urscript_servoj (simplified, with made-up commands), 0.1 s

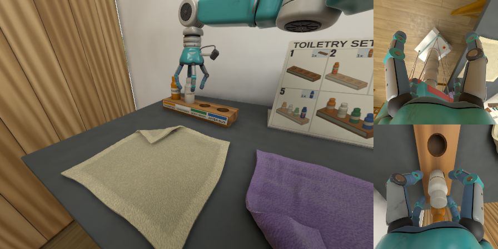R joints 81 38 -60 50 82 -94 -45, 617 -266 103, -1 2 -100, 31 95 2, 66, tips 0 -40 123, 40 0 123, 0 40 123, -40 0 123. L joints 103 77 -80 142 -69 80 85, 286 225 187, -1 0 -100, 100 1 -1, 126, tips 0 73 123, 73 0 123, 0 -73 123, -73 0 123. Torso joints 387. Base. Head -25 28. Camera 161 -38 207, 80 -37 -46, -42 -91 0
right: servoj([1.4107, 0.6711, -1.0498, 0.8765, 1.4289, -1.6465, -0.7931])
right: rq_move(121)
right: set_thumb([0.000, -0.040, 0.123])
right: set_index([0.040, 0.000, 0.123])
right: set_middle([0.000, 0.040, 0.123])
right: set_ring([-0.040, 0.000, 0.123])
left: servoj([1.8024, 1.3468, -1.3975, 2.4721, -1.2077, 1.4049, 1.4769])
left: rq_move(0)
left: set_thumb([0.000, 0.073, 0.123])
left: set_index([0.073, 0.000, 0.123])
left: set_middle([0.000, -0.073, 0.123])
left: set_ring([-0.073, 0.000, 0.123])
set_torso([0.387])
set_base([0.000, 0.000, 0.0000])
set_head([-0.4316, 0.4816])

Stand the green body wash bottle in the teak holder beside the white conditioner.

right: servoj([1.4471, 0.7451, -1.0601, 0.9721, 1.4834, -1.6946, -0.7329])
right: rq_move(116)
right: set_thumb([0.000, -0.041, 0.123])
right: set_index([0.042, 0.000, 0.123])
right: set_middle([0.000, 0.041, 0.123])
right: set_ring([-0.041, 0.000, 0.123])
left: servoj([1.8044, 1.3467, -1.3964, 2.4725, -1.2055, 1.4058, 1.4780])
set_base([0.000, 0.000, 0.0007])
